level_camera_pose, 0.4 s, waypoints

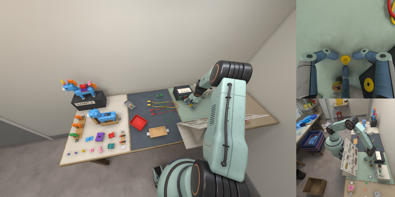R 391 749 519, 0 100 0, -22 0 98, 38, tips 0 -27 132, 24 13 132, -23 14 132. Base. Camera 749, 0 78 62, 100 0 0
R598687380500600500478500598038t500500500i500500500m500500500 B500500500

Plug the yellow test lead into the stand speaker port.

R598688380500600499479501598029t500505501i496498501m504498501
